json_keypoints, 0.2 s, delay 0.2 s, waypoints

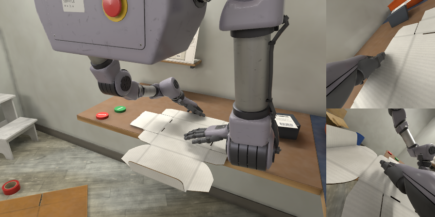R 359 -110 817, 0 21 -98, 1 98 21, 29, tips 56 104 75, 30 143 97, 5 153 102, -20 144 97, -44 120 88. L 572 51 820, 3 -2 -100, -81 58 -4, 0, tips 64 -96 79, 24 -81 105, 5 -84 111, -14 -78 106, -33 -68 91. Base. Camera -383 -290 1350, 81 42 -42, 46 -89 2
{"right": {"points": [359.4, -134.9, 934.7, 359.1, -134.0, 812.2, 359.6, -85.6, 822.5], "thumb": [55.6, 103.8, 74.7], "index": [30.3, 143.0, 97.0], "middle": [5.0, 153.5, 101.8], "ring": [-20.1, 144.3, 97.3], "little": [-43.8, 120.2, 87.9]}, "left": {"points": [568.8, 53.6, 939.5, 564.3, 56.9, 819.2, 580.6, 45.3, 819.9], "thumb": [64.4, -95.7, 79.5], "index": [24.1, -80.5, 105.0], "middle": [5.0, -84.0, 110.9], "ring": [-13.9, -78.4, 105.9], "little": [-32.9, -68.3, 91.4]}, "base": [0.0, 0.0, 0.000]}

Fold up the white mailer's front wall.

{"right": {"points": [374.3, -134.5, 899.9, 374.9, -133.6, 777.4, 374.8, -85.4, 787.6], "thumb": [54.9, 103.6, 75.3], "index": [30.2, 143.2, 96.9], "middle": [5.0, 153.8, 102.1], "ring": [-20.0, 144.7, 98.0], "little": [-43.9, 122.0, 85.6]}, "left": {"points": [568.0, 53.7, 939.2, 563.4, 56.9, 818.9, 579.8, 45.4, 819.6], "index": [24.3, -80.4, 104.9], "middle": [5.0, -84.0, 110.7], "ring": [-14.3, -78.5, 106.2], "little": [-32.7, -68.4, 91.3]}, "base": [0.4, 0.0, 0.000]}
